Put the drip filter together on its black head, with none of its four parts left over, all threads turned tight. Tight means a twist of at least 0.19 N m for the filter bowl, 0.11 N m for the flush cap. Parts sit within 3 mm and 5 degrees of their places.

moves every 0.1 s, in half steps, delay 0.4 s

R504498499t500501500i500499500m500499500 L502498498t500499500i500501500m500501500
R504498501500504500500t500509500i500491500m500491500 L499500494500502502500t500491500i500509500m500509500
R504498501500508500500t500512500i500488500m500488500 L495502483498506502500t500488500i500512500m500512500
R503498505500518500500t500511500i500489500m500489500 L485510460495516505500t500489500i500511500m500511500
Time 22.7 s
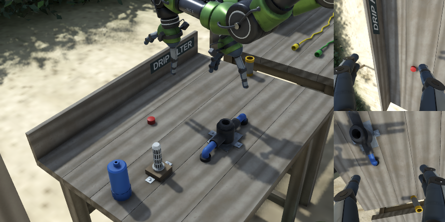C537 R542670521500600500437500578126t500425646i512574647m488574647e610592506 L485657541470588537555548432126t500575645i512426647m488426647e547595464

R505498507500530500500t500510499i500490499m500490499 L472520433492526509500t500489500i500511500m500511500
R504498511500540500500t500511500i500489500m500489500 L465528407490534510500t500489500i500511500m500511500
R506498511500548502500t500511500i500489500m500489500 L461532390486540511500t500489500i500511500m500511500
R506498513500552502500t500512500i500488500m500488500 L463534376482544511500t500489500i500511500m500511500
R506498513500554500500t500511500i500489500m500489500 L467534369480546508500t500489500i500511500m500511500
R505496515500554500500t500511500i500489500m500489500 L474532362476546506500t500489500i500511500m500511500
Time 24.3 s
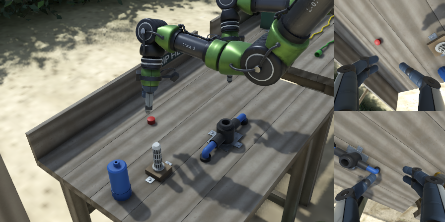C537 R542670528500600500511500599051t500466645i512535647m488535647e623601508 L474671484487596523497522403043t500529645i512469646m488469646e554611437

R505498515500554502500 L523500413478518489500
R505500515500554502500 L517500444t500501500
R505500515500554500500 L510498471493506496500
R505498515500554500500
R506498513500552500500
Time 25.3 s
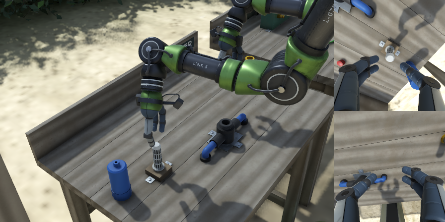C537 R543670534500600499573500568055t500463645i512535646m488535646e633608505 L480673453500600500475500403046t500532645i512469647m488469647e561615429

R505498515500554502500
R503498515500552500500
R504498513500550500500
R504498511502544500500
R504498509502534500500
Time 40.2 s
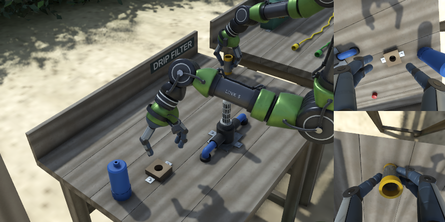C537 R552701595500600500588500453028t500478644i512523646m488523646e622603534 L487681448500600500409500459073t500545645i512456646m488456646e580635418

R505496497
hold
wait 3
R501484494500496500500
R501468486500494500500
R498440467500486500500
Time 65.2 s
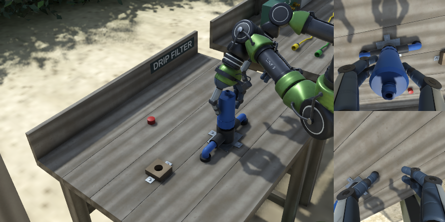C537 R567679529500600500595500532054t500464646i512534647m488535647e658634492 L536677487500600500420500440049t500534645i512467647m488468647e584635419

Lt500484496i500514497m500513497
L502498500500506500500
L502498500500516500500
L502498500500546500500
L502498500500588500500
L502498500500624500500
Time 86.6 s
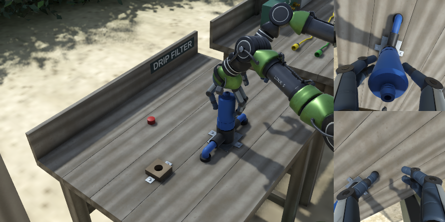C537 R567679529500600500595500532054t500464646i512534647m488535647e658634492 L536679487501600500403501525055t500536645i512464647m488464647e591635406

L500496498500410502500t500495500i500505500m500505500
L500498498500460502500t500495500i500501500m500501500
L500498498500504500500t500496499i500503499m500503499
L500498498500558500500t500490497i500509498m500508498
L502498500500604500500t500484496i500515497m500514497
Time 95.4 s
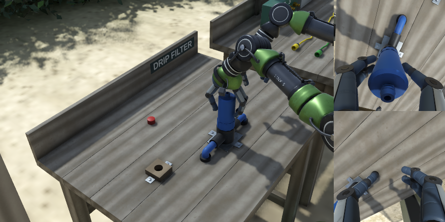C537 R567679528500600500595500532054t500464646i512534647m488535647e658634492 L536680487501600500403501523055t500536645i512464647m488464647e590635408

L500498498498448502500t500495500i500501500m500505500
Lt500495499i500504499m500504499
L500498500500490500500t500486496i500512497m500511497
L500498500t500478492i500519495m500518495
Lt500476492i500520495m500520495
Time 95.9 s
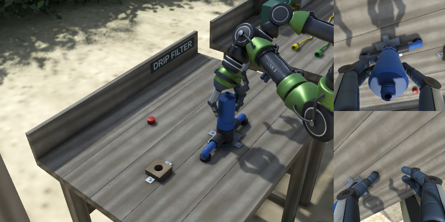C537 R567679529500600500595500532054t500464646i512534647m488535647e658634492 L536679487500600500417500444049t500534646i512468647m488468647e584635419

Li500521495m500520495
L500496500500502500500
L500498500500512500500
L500498500500524500500
L500498500500536500500
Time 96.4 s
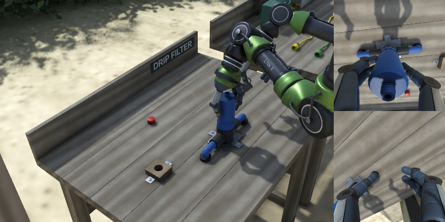C537 R567679529500600500595500532054t500464646i512534647m488535647e658634492 L535679487500600500422500438045t500531645i512468646m488469646e584635420

L500496500500544502500
L500498500500550502500
L500498500500552502500
L500496500500554500500
L500496500500554500500
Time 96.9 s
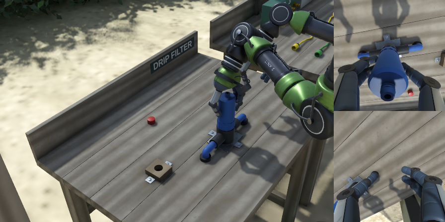C537 R567679529500600500595500532054t500464646i512534647m488535647e658634492 L535679487500600500415500447045t500531645i512468647m488469646e585635418

L500496500500554500500
L500496500502552502500
L500496500502544502500
L500496500502534502500
L500496500500526500500
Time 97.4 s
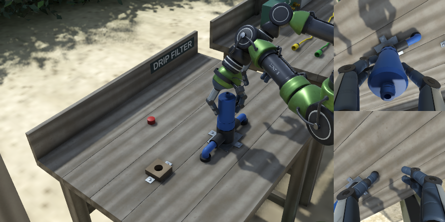C537 R567679529500600500595500532054t500464646i512534647m488535647e658634492 L535679487501600500403500477045t500531645i512468647m488469646e587636413

L500496500500524500500
L502500498500494500500
hold
hold
hold
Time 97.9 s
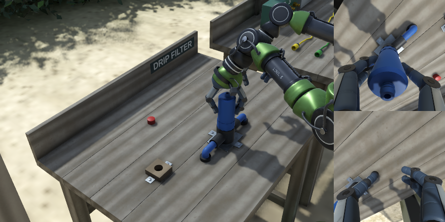C537 R567679529500600500595500532054t500464646i512534647m488535647e658634492 L535679488500600500400500500045t500530645i512468647m488469646e589635410

hold
L500498498500502500500t500489497i500511498m500510498
L500498498500504500500t500499500i500500501m500501500
L500498498500502500500t500501500i500498500m500499500
L500496498t500503500i500497500m500497500
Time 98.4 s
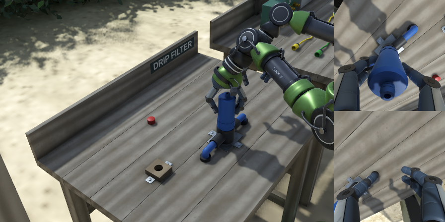C537 R567679529500600500595500532054t500464646i512534647m488535647e658634492 L535679488500600500400500496045t500530645i512468647m488469646e588635410

L502492498500494500500t500504500i500497500m500497500
L502484498500490500500t500508500i500493500m500492500
L502466498500478500500t500511501i500492500m500490500
L502444498500470502500m500492500
L498416502500462502500
L491396504500462500500t500495500i500505499m500505500
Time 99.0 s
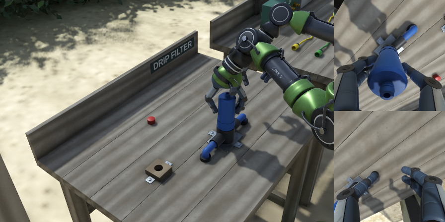C537 R567679529500600500595500532054t500464646i512534647m488535647e658634492 L535679488501600500400501496053t500534645i512464647m488465647e588635411

L471392513500466500500t500491500i500510500m500510500
L447400522500472500500t500497500i500502500m500503500
L417424537t500489498i500509499m500509499
L393448548500490500500t500499500i500501500m500501500
L377480553t500490498i500508499m500508499
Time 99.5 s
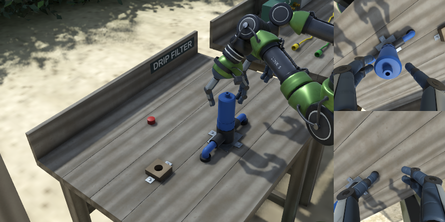C537 R567679529500600500595500532054t500464646i512534647m488535647e658634492 L535666488500600500403500476065t500541646i512459647m488459647e585635418

L369504555500502500500t500500501i500501500m500501500
L371528556500506500500t500492499i500506499m500506499
L373546554500510502500t500503501i500499500m500499500
L380566552502514502500
L386580549502518502500
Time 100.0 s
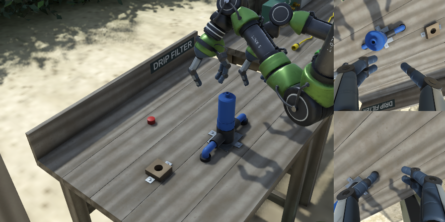C537 R567679529500600500595500532054t500464646i512534647m488535647e658634492 L515655497501600500406501467045t500531645i512468646m488468646e574632435

L395594546502520502500
L402604542502522502500
L411614537502522502500
L420620535502522502500
L433622530502522502500
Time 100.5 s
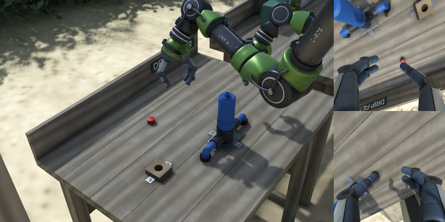C537 R567679529500600500595500532054t500464646i512534647m488535647e658634492 L494665506501600499404501474048t500533645i512468646m488468646e562627445

L444618526502522502500
L460598518502518500500
L475572511502514500500
L489544506
hold
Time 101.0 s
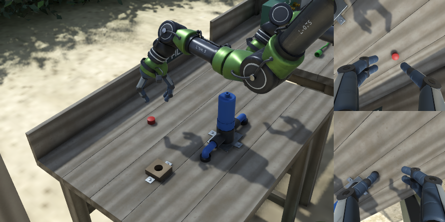C537 R567679529500600500595500532054t500464646i512534647m488535647e658634492 L477687513500600499401500487049t500533646i512468646m488468646e551620453

hold
L502500500
hold
hold
L502510498t500496500i500504500m500503500
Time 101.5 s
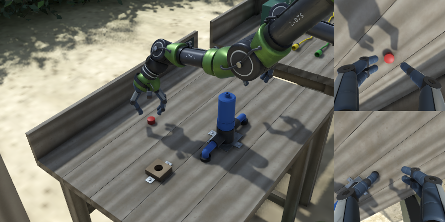C537 R567679529500600500595500532054t500464646i512534647m488535647e658634492 L472698515500600500400500495049t500533646i512468646m488468646e547616457

L502524498t500495500m500504500
L502538498t500495500i500505500
L502544498t500492500i500508500m500508500
L504536499t500488500i500511500m500511500
L504524499t500488500i500511500m500511500
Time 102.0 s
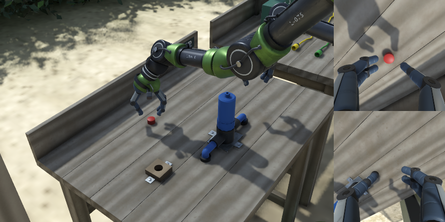C537 R567679529500600500595500532054t500464646i512534647m488535647e658634492 L472700516500600500400500495044t500531646i512470646m488470646e546615457

Lt500495500i500506500m500510500
Lt500500499i500499500m500504500
Lt500495498i500503499m500501499
L503502496t500488496i500506498m500503498
Lt500484495i500510497m500507497
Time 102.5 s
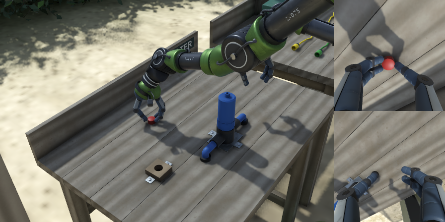C537 R567679529500600500595500532054t500464646i512534647m488535647e658634492 L472706516500600500400500495022t500520646i512480647m488481646e543612460

Lt500487495m500509497
Li500511497
L503498496t500489496
R502488498e498490502 L503490496e500490502
R502472498e498474502 L503472496e500472502
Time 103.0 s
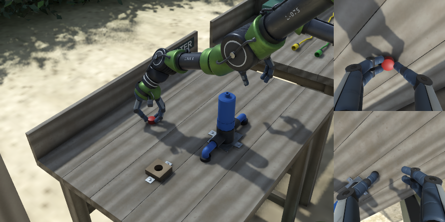C537 R567679529500600500595500532054t500464646i512534647m488535647e658634492 L472706516500600500400500495020t500517645i512480646m488481646e543611460

R502452498e498456502 L503452496t500491497i500509497m500508498e502458498
R502436498e495444503 L502434498t500493498i500508498m500506499e505450497
R502432498e495442503 L505430497e505448497
R502434498e495442503 L504430499e502444498
R502442500e495442503 L504438499t500492497e497438504
R502454500e498442502 L502452500e489428512
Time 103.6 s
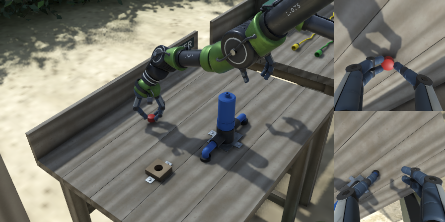C537 R567673529500600500595500532054t500464646i512534647m488535647e658629492 L472700515500600500400500495021t500518645i512480647m488480646e544608460

Le489444512
hold
R502496498
hold
hold
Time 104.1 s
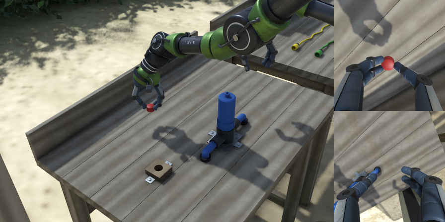C537 R567663529500600500595500532054t500464646i512534647m488535647e658619492 L472691516500600500400500495021t500518645i512480647m488480647e544597460

hold
L509486496500498502500
L516472491
L534448484500494500500
L552426476502492500500
L576412466500488500500i500509497m500507497
L592406459500486500500t500491497m500509497
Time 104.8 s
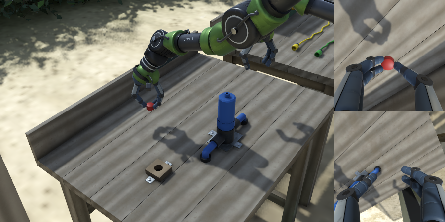C537 R567663529500600500595500532054t500464646i512534647m488535647e658618492 L473690515500600500400500494021t500518645i512480647m488480647e545597459

L605410454500486500500t500489496i500511496
L614416451500486498500m500509497
L620426448500486498500
L623432445498484498500
L625442443498484500500
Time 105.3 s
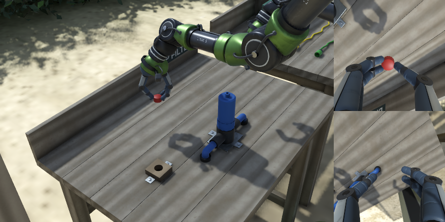C537 R567663528500600500595500532054t500464646i512534647m488535647e658618492 L483676510499600500401499488020t500518645i512480647m488481646e559610446

L630448442498484500500
L632456441500484500500
L632464441500486498500
L628472442500486498500
L619480446498486498500
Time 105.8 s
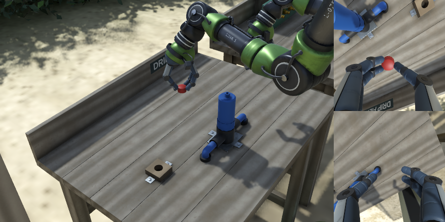C537 R567663529500600500595500532054t500464646i512534647m488535647e658618492 L505663501499600500402499478020t500518645i512481646m488481646e574617433

L596488458
L569492469498492500500
L540496482
hold
hold
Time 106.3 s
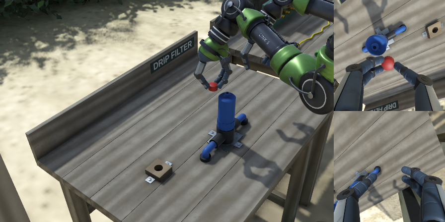C537 R567663529500600500595500532054t500464646i512534647m488535647e658618492 L529657490499600501405499470020t500518645i512481646m488481646e585619418

hold
L502500498500500498500
hold
hold
L502498498
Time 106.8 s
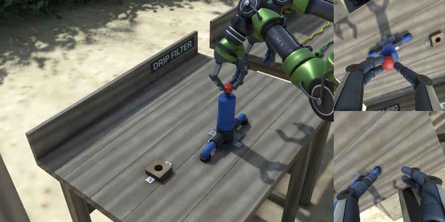C537 R567663529500600500595500532054t500464646i512534647m488535647e658618492 L536657487499600500406499467020t500518645i512481646m488481646e586619415

hold
L502502498
L500508498
L500512498
L500514498
L500514498
L500514498
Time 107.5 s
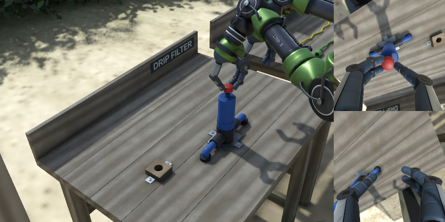C537 R567663529500600500595500532054t500464646i512534647m488535647e658618492 L536657487500600500406500467020t500518645i512481646m488481646e586619415

L500514498
L502514498
L502510498t500491497i500509497m500508497
Lt500489497i500509497m500509497
Lt500489496
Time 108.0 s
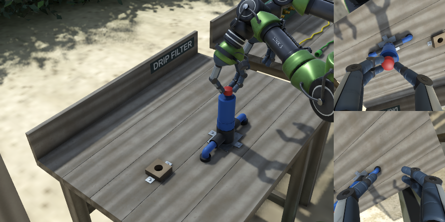C537 R567663529500600500595500532054t500464646i512534647m488535647e658618492 L535659487500600500406500467020t500518645i512481646m488481646e586619415

Li500509497
Lt500488496
hold
L502504498500502500500t500487495i500510496m500509497
L502502498500512500500t500485495i500511496m500510497
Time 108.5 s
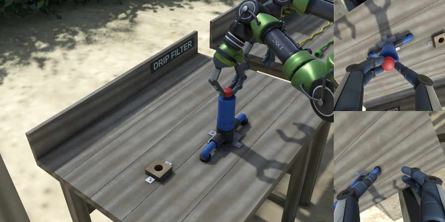C537 R567663529500600500595500532054t500464646i512534647m488535647e658618492 L535660487500600500406500467020t500518645i512482646m488482645e586619415

L502502498500526500500
L504500499500554500500
L504500499500582500500m500511497
L504500499500602500500
L504500499500614502500
L504500499500618502500
L504500499502616502500t500488496i500508498m500507498
L504500499502596502500t500496498i500503499m500502499
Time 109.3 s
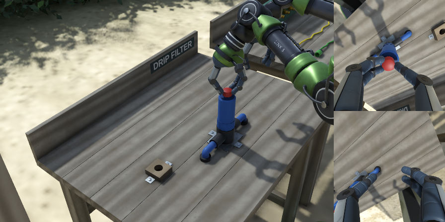C537 R567663529500600500595500532054t500464646i512534647m488535647e658618492 L535661487500600500400500494020t500519645i512482645m488482645e589619410

L504500499502570502500t500501500i500499500m500499500
L502500498502532502500t500501500i500497500m500497500
L502500500502494500500t500502500i500496500m500496500
L502500498500442500500t500503499i500495500m500495500
L502500498500398500500i500498500m500497500
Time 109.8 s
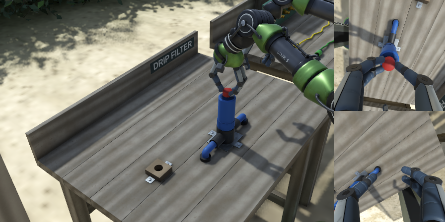C537 R567663529500600500595500532054t500464646i512534647m488535647e658618492 L536661488500600500421500561021t500520646i512482646m488482645e593618403

L500498498500364500500m500499500
L500496500502348502500t500501500
L500496500502342502500
L500496500499344504500t500497500i500502501m500502501
L500496500500374502500t500493500i500505501m500505501
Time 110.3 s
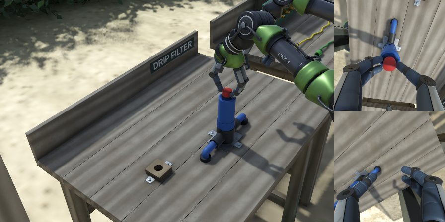C537 R567663529500600500595500532054t500464646i512534647m488535647e658618492 L536661487501600499410501543030t500524645i512477646m488477646e591619405

L500496500500410502500t500496499i500502500m500501500
L500496498500460502500t500492497i500505498m500505498
L502498498498504500500t500487495i500508497m500508497
L502498498498558500500t500487495i500509497m500509497
L502498498500604500500t500487495i500510497m500510497
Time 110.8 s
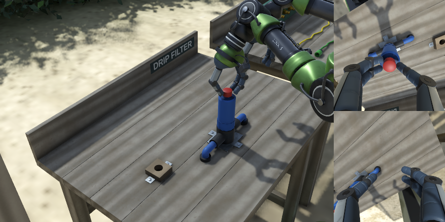C537 R567663529500600500595500532054t500464646i512534647m488535647e658618492 L536661487500600501415500447024t500522645i512480646m488480646e585619418

L504498501500636500500i500510497
L504498501500654500500
L504498501500660502500
L502498500502656502500t500489497i500507498m500506498
L502496500504626503500t500496499i500502499m500502499
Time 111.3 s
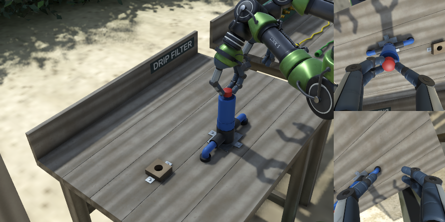C537 R567663529500600500595500532054t500464646i512534647m488535647e658618492 L536661487501600500403501477020t500519644i512482645m488482645e587619413

L502496500505588503500t500501500i500499500m500499500
L502496500504542503500t500502500i500497500m500497500
L502498500504498503500t500502500i500497500m500497500
L500498498502444500500
L500500498500398500500
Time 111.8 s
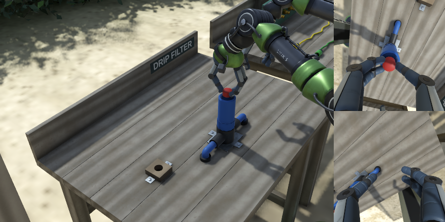C537 R567663529500600500595500532054t500464646i512534647m488535647e658618492 L536661487501600499422501562022t500521644i512482646m488482645e593619404

L500498498500364500500
L500498500500348502500
L500496500501342504500
L500496500501344504500t500502501i500502501m500501501
L500496500499374504500i500503501m500502501
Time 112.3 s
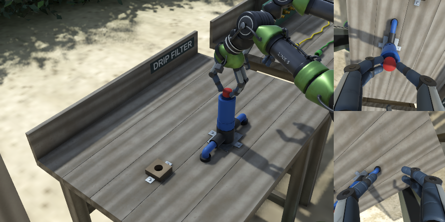C537 R567663529500600500595500532054t500464646i512534647m488535647e658618492 L536661487501600499410501543027t500524645i512479646m488479645e591619406

L500496498500410502500
L500498498498448502500i500504500m500503500
Li500505500m500504500
Li500501500
Lt500496499i500502499m500502499
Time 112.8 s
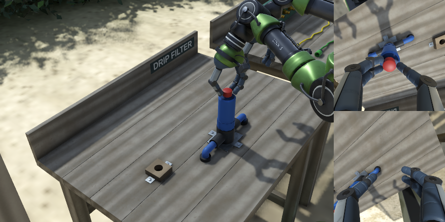C537 R567663529500600500595500532054t500464646i512534647m488535647e658618492 L536661487500600501413500451028t500525645i512481646m488480646e585619418

Lt500490497i500506497m500506498
Lt500485495i500511496m500510496
L500498498500502500500t500486495i500512496m500511496
L500498498502512500500i500513496m500512496
L502498498502528500500
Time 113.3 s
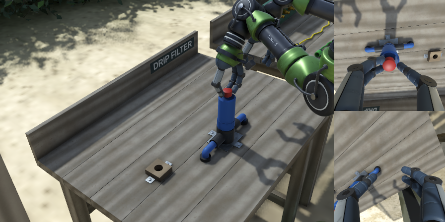C537 R567663529500600500595500532054t500464646i512534647m488535647e658618492 L536661487499600500422499438025t500524645i512483647m488482646e584619420

L502498500500568498500m500512496
L502498500500606500500
L500498500500638500500
L502498500500652500500
L502498500502658502500
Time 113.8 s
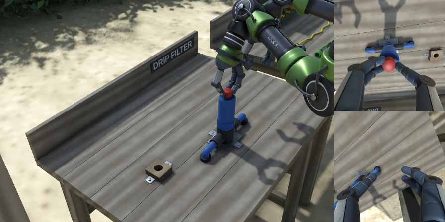C537 R567663529500600500595500532054t500464646i512534647m488535647e658618492 L536661487500600500417500444020t500520644i512484646m488483646e585619418

L502498500502654502500t500490497i500509497m500508498
L500498502504624503500t500496499i500503499m500502499
L500498502504586503500t500501500i500499500m500499500
L500498500504540503500t500502500i500498500m500498500
L502498500502498502500t500503500i500497500m500497500
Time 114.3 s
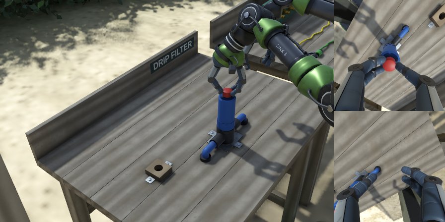C537 R567663528500600500595500532054t500464646i512534647m488535647e658618492 L536661487501600499404502529020t500521644i512484646m488484646e591619405

L502500498500444500500t500503500m500497500
L502500498500396500500t500501500i500498500
L500500498500364500500t500499500
L498498500502346502500t500499500i500495500m500497500
L498496498500340502500i500496500
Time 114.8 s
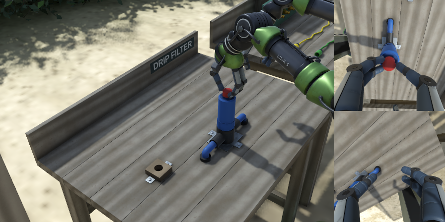C537 R567663529500600500595500532054t500464646i512534647m488535647e658618492 L536661487500600500425500566026t500523644i512481647m488481646e593618403

L500496500499344504500t500503501i500505499m500504500
L500496500499374504500i500506500m500504500
L500496500500412502500
L500498498500460502500i500505500m500504500
L500498498500502500500i500500499m500504500
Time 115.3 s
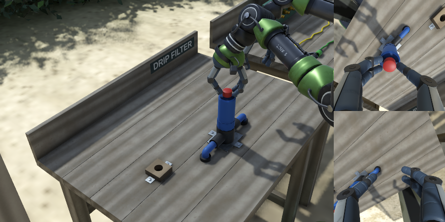C537 R567663529500600500595500532054t500464646i512534647m488535647e658618492 L536661487501600500401501484030t500524644i512476647m488477646e587619413

L502500498498556500500i500500499m500504500
L502500498498604500500t500496499i500504499m500502499
L502500498500636500500t500490498i500509498m500505498
L500498498500654500500t500485495i500513496m500509496
L500498498502660500500t500487495i500513495m500509496
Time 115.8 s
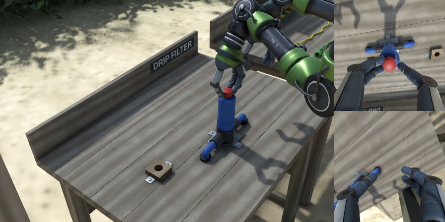C537 R567663529500600500595500532054t500464646i512534647m488535647e658618492 L536661487500600500415500448028t500527645i512481647m488483647e585619418

L500498498502656502500t500491497i500509497m500506498
L500496500504626503500t500498500i500503500m500502500
L498496500505588505500t500501501i500499501m500498501
L498496500504540503500t500503500i500497500m500497500
L498498500504498503500t500504500i500496500m500496500
